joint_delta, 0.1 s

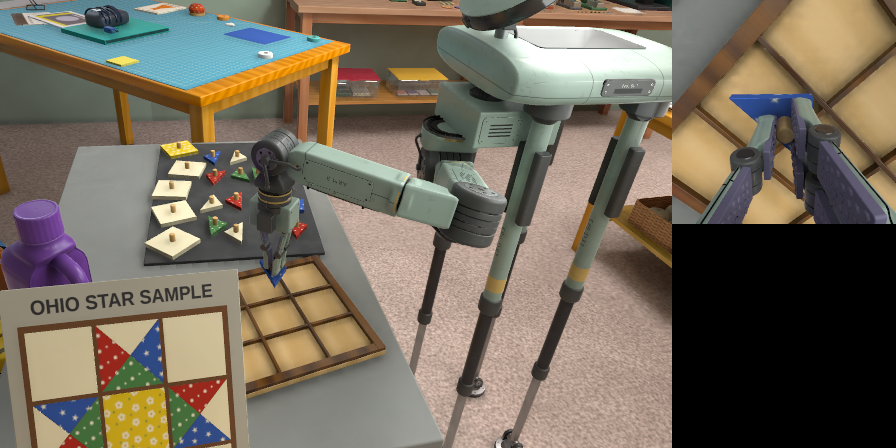R joints -77 103 79 111 74 95 87, 650 144 91, 0 -1 -100, -84 55 -1, 10. Torso joints 571. Base. Camera 798 1024 750, -25 -81 -53, -96 25 7

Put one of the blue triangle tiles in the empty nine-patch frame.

R470490505456519513586490 B500500500
